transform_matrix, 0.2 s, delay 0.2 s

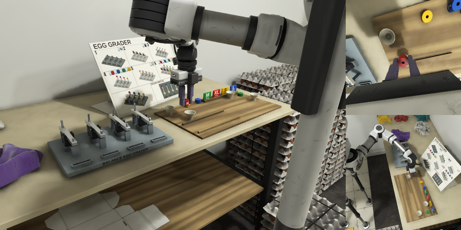R 694 85 75, 0 -1 -100, 25 -97 1, 25. Base. Camera -153 518 423, 84 -38 -39, -41 -91 1
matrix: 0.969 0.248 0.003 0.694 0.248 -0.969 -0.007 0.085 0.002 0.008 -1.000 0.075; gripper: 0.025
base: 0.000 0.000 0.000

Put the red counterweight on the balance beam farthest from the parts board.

matrix: 0.971 0.239 -0.005 0.683 0.239 -0.971 -0.007 0.186 -0.007 0.005 -1.000 0.092; gripper: 0.016
